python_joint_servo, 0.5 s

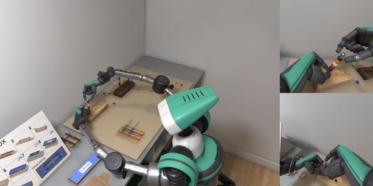R joints 126 32 -93 57 110 -56 37, 743 -113 171, 1 58 -81, 100 0 0, 10, tips 15 29 124, 15 65 126, 7 44 74, -10 41 65, -21 39 60. L joints 99 8 -65 43 106 -43 29, 749 -102 79, -15 -86 -50, -98 18 0, 0, tips 15 -36 124, 16 -55 125, 6 -45 63, -11 -42 56, -22 -42 51. Torso joints 123. Base. Camera 10 905 1092, 29 -76 -58, -93 -36 1
right.servo_j([2.206, 0.561, -1.616, 1.003, 1.921, -0.985, 0.646])
right.gripper.move(0.010)
right.move_thumb(0.015, 0.029, 0.124)
right.move_index(0.015, 0.065, 0.126)
right.move_middle(0.007, 0.044, 0.074)
right.move_ring(-0.010, 0.041, 0.065)
right.move_little(-0.021, 0.039, 0.060)
left.servo_j([1.735, 0.139, -1.135, 0.750, 1.851, -0.755, 0.500])
left.gripper.move(0.000)
left.move_thumb(0.015, -0.036, 0.124)
left.move_index(0.016, -0.055, 0.125)
left.move_middle(0.006, -0.045, 0.063)
left.move_ring(-0.011, -0.042, 0.056)
left.move_little(-0.022, -0.042, 0.051)
torso.move(0.123)
base.move(0.000, 0.000, 0.000)

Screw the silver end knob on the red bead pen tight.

right.servo_j([2.237, 0.564, -1.672, 1.017, 1.954, -0.961, 0.659])
right.gripper.move(0.003)
right.move_thumb(0.015, 0.033, 0.124)
right.move_index(0.016, 0.058, 0.125)
right.move_ring(-0.010, 0.040, 0.066)
left.move_thumb(0.018, -0.061, 0.114)
left.move_index(0.021, -0.032, 0.114)
left.move_middle(0.006, -0.045, 0.062)
left.move_ring(-0.011, -0.043, 0.056)
left.move_little(-0.022, -0.042, 0.050)
